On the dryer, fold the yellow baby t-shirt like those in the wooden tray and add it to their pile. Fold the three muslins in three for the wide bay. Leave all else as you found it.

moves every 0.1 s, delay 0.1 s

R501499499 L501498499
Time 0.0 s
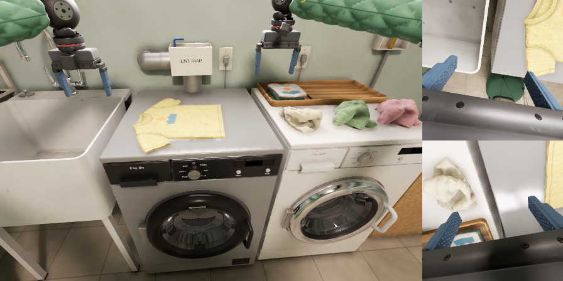C535 R557553427500600500400500497110e642516334 L409561396500600500600500503110e330525298 E498534

E497490
E489465
E480432
E472405
E469395
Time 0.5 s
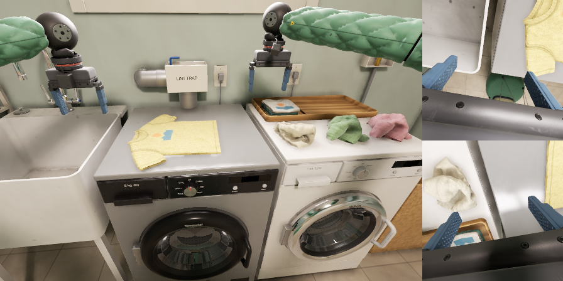C526 R547557429500600500400500492110e636520340 L401564390500600500600500508110e327528288 E495525

E472407
E481438
hold
hold
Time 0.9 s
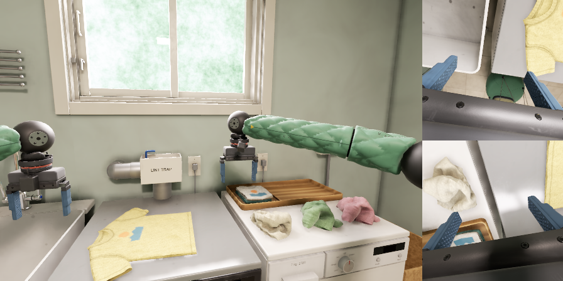C505 R524565433500600500402500481110e623528355 L383573378500600500598500520110e321537269 E489504

hold
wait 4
L501499499
hold
Re495501504 Le502499506
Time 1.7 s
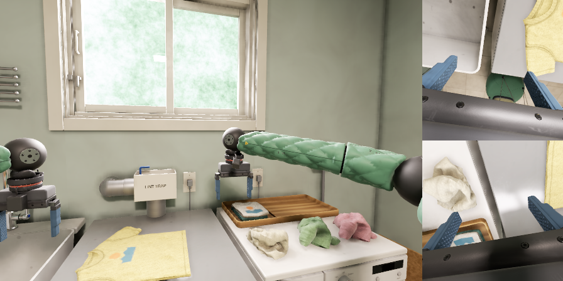C504 R522566433500600500402500480110e622529356 L382574377500600500598500520110e321538267 E489503

hold
Re495499505 Le502497506
Re496499505 Le501496507
R501499499
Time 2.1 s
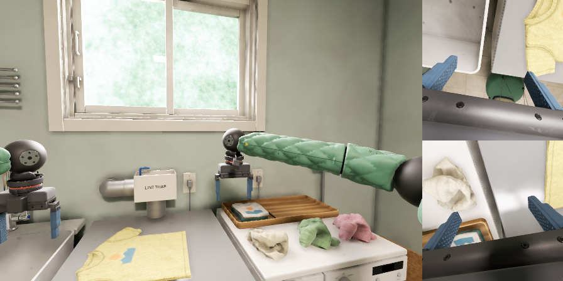C504 R522568433500600500402500480110e622529356 L382576377500600500598500520110e321538267 E489503

Re496498505 Le501495506
Re496496505 L501500499e501494506
Re496494505 Le501491506
Re496496505 Le501493506
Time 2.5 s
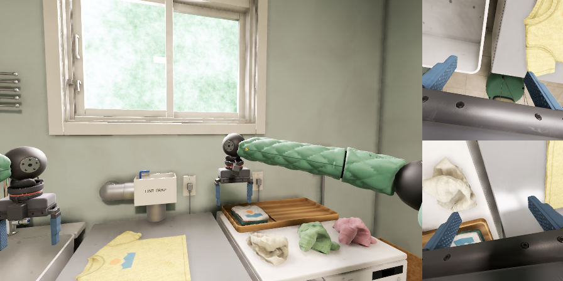C504 R522573433500600500402500480110e623532356 L382581377500600500598500520110e320540267 E489503

Re496495505 Le501492507
Re496493505 Le501491507
Re496493505 Le501490507
Re496493505 Le501490507
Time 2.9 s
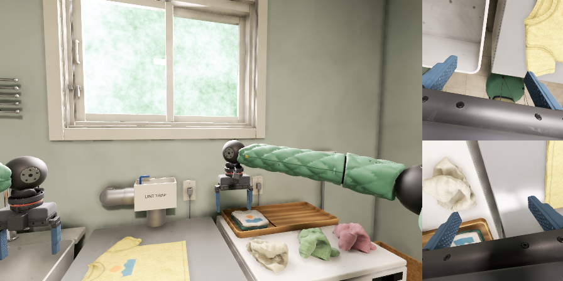C504 R522579433500600500402500480110e623534356 L382586377500600500598500520110e320542266 E489503

Re496492505 Le501489507
Re496492506 Le501488507
R501499499e496491506 Le501487507
Re495490506 Le501487507
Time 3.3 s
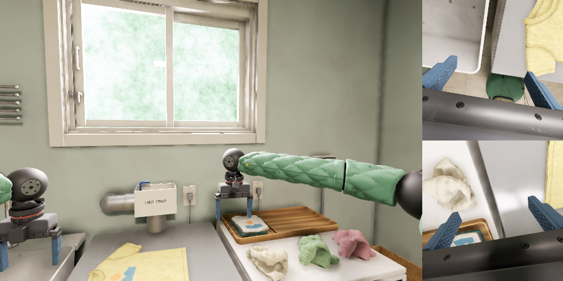C504 R523588433500600500402500480110e625537357 L382595377500600500598500520110e319545266 E489503

Re495490506 Le502487508
Re495490506 Le502487508
Re495490506 Le502487508
Re495491506 Le502487508
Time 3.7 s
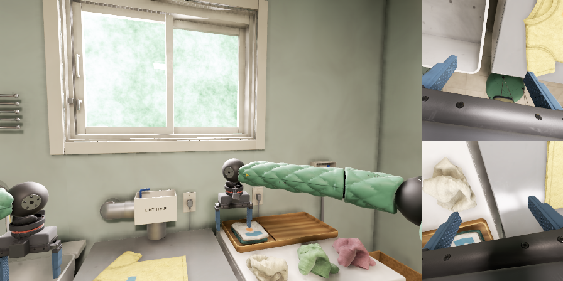C504 R522597433500600500402500480110e625541357 L382605377500600500598500520110e318548266 E489503

Re495491506 Le502486508
Re494490506 Le502486509
Re494489506 Le502486509
Re494490506 Le503486509
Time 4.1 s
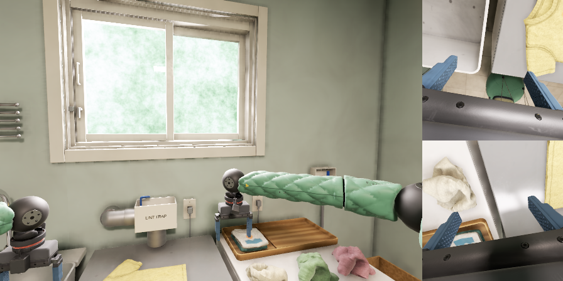C504 R523607433500600500402500480110e626545358 L382615376500600500598500520110e318551267 E489503

Re494491506 Le503487509
Re494491506 Le503487510
Re493490506 Le503487510
Re493490506 Le503487510
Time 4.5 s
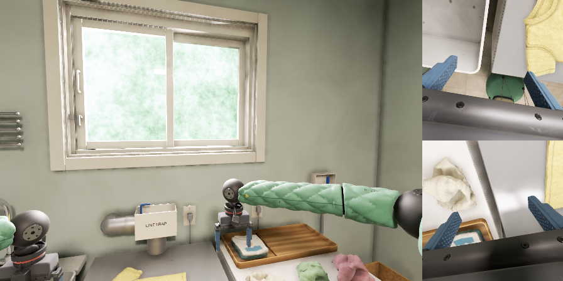C504 R523616433500600500402500480110e626549359 L382624376500600500598500520110e318555267 E489503

Re493490506 Le503487510
Re493490506 Le504486510
Re492491506 Le504486510
Re492492506 Le504489510
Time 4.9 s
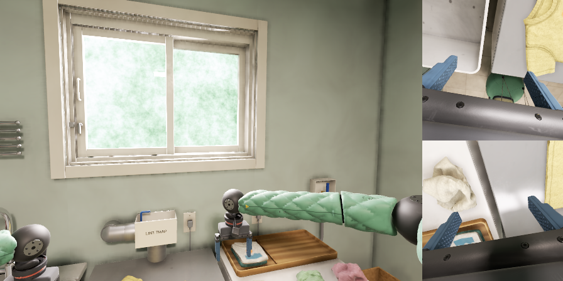C504 R523626433500600500402500480110e626553359 L382634376500600500598500520110e318558268 E489503

Re492493506 Le504490510
R501498499e492493506 Le504489510
Re492493506 Le504489511
Re491491506 Le504488511
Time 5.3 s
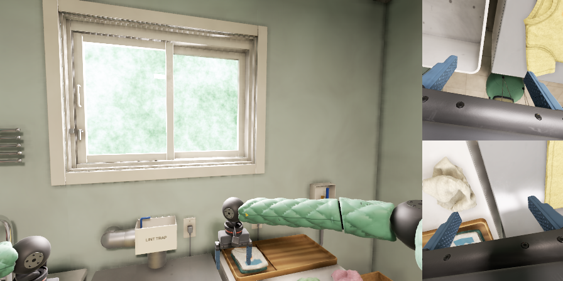C504 R523633433500600500402500480110e625557360 L382640376500600500598500520110e318561269 E489503

Re491491506 Le504487511
Re491491506 Le505487511
Re491493506 Le505490511
Re491495505 L501497499e504492511
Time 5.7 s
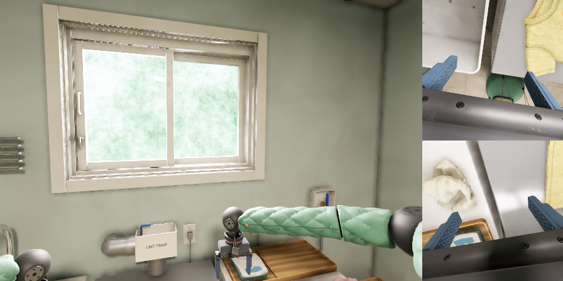C504 R523643432500600500402500480110e625560360 L382651376500600500598500520110e319564270 E489503

R501498499e491496505 Le504493510
Re491497505 Le504495510
Re491498505 Le504494510
Re491498505 Le504495510
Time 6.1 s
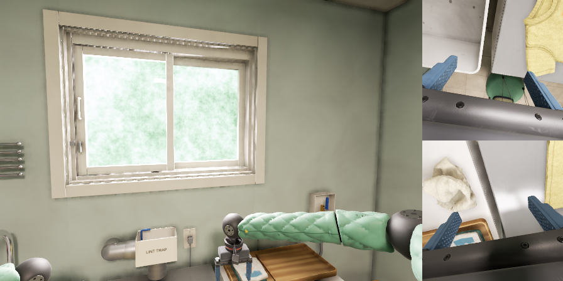C504 R523649432500600500402500480110e624563361 L382656376500600500598500520110e319566271 E489503

hold
R501497499e492500505 Le505497509
Re491502505
hold
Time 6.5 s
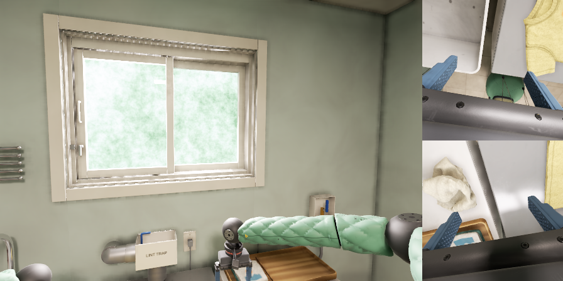C504 R523653432500600500402500480110e624565361 L382660376500600500598500520110e319568271 E489503

hold
Re492502504 Le504499510
hold
hold
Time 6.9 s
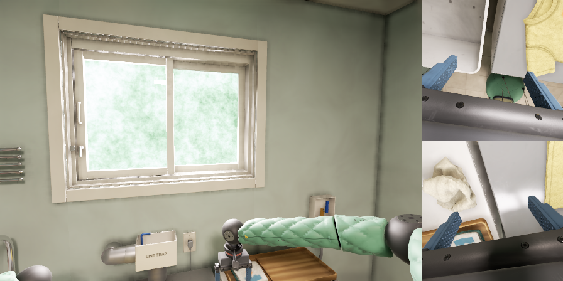C504 R523653432500600500402500480110e624566361 L382661376500600500598500520110e319568271 E489503

hold
hold
hold
E501507
E506529
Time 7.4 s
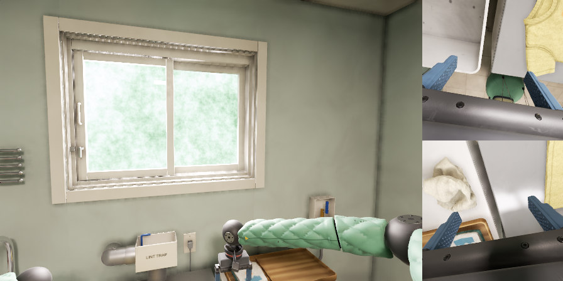C504 R523654432500600500402500480110e624566361 L382661376500600500598500520110e319568271 E489503

E513562
E521597
E527624
E530637
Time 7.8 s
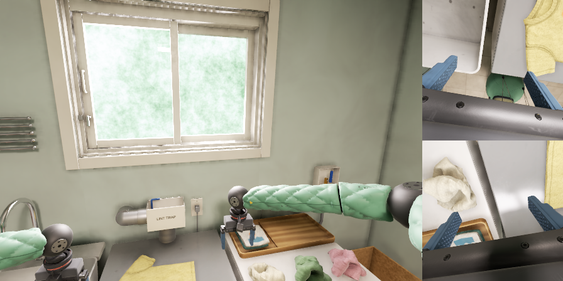C515 R532649430500600500401500484110e630561355 L389657380500600500599500516110e321564279 E491514

E529635
E525617
E519586
hold
